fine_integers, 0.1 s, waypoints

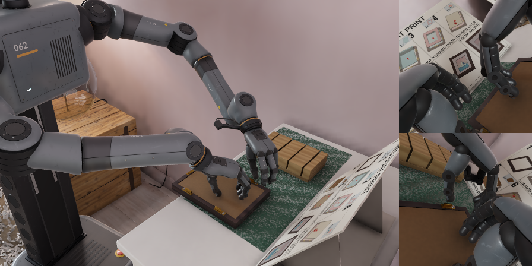R 627 110 41, 13 11 -99, 80 57 17, 40, tips 15 19 123, 26 75 125, 6 75 125, -15 76 121. L 687 194 53, 29 -23 -93, -75 55 -37, 40, tips 17 -18 124, 26 -75 124, 6 -75 124, -13 -40 66. Base. Camera 907 -542 666, -42 73 -53, 86 51 2
62710,11035,4086,14020,27220,2397,3957,1549,1870,12272,2608,7483,12461,560,7473,12460,-1515,7563,12122,68653,19448,5331,-13190,26251,-5118,4027,1681,-1842,12395,2614,-7544,12448,560,-7494,12449,-1310,-4012,6619,0,0,0

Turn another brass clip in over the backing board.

63047,11009,2342,14089,27138,2447,4003,1834,1926,12387,2589,7488,12458,560,7488,12464,-1561,7578,12118,67873,17823,4831,-13251,26181,-5037,3996,1666,-1891,12395,2653,-7543,12447,560,-7455,12410,-1339,-3986,6605,10,0,8
